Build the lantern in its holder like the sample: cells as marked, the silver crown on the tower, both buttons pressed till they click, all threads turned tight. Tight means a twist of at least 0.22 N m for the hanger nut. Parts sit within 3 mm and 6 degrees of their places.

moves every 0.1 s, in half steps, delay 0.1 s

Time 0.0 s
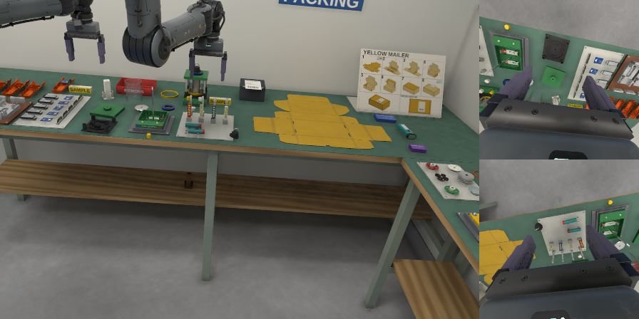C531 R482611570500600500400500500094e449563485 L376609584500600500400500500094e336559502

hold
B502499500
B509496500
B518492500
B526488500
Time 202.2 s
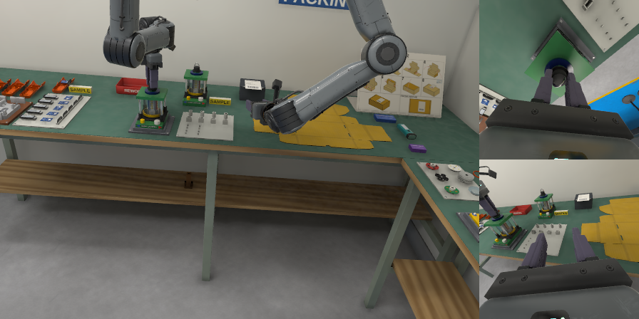C531 R524625557473521594596500528048e597560495 L427635604500600500534500406027e427576519

L500500500498616501500
L500500500500616500500
L500500500500616500500
L500500500498616501500
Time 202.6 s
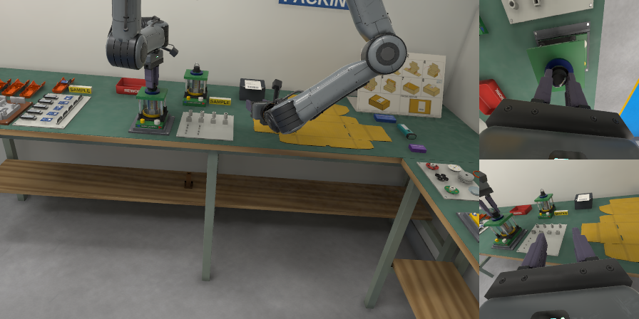C531 R524625557473521594596500528048e597560495 L427635604500600501447500415027e430576515

L500500500498616501500
L500500500498616501500
L500500500500616500500
L500500500500616500500
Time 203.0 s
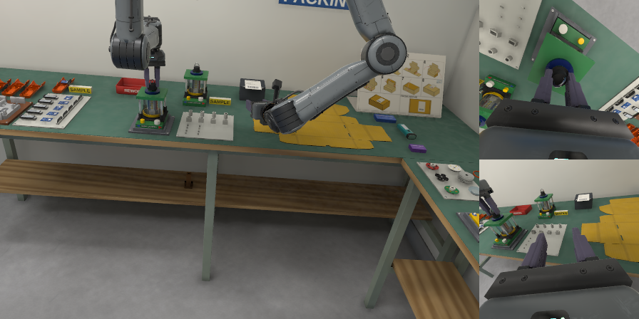C531 R524625557473521594596500528048e597560495 L427635604500600500401500489027e433576513

L500500500501616502500
L500500500500614500500
L500500500500614500500
L500500500501616502500
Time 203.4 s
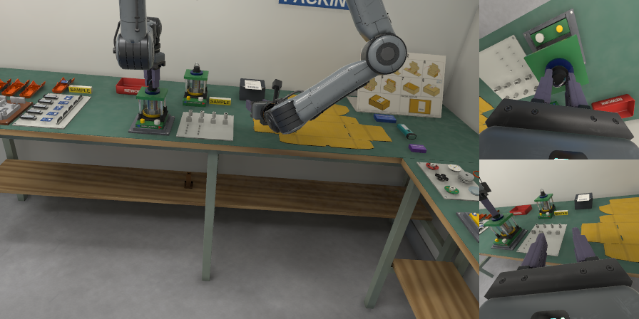C531 R524625557473521594596500528048e597560495 L427635604500600500429500571027e436576515

L500500500501616502500
L500500500500616500500
L500500500500616500500
L500500500500616500500
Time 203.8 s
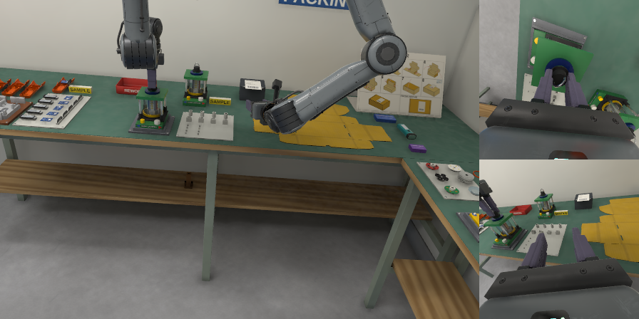C531 R524625557473521594596500528048e597560495 L427635604500600500511500599027e438576518

L500500500500616500500
L500500500500616500500
L500500500500614500500
L500500500500616500500e506500519
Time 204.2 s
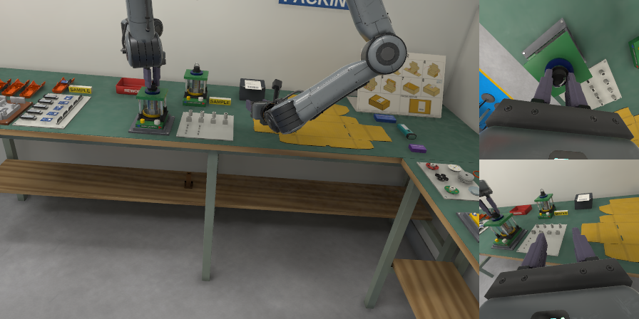C531 R524625557473521594596500528048e597560495 L427635604500600500585500553027e440576523

L498502501500616500500e502500508
L498502501500616500500e502500506
L500502500500612500500
L500500500500576500500e501500512
